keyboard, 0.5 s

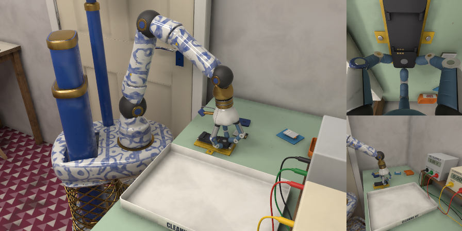R 191 668 906, 15 98 -9, 84 -8 53, 35, tips 0 -35 136, 28 18 134, -8 4 126. Base. Camera 698, 0 52 85, 100 1 0

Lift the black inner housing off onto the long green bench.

> a1 r5 x19 thumb 0 1 0 index 1 -2 1
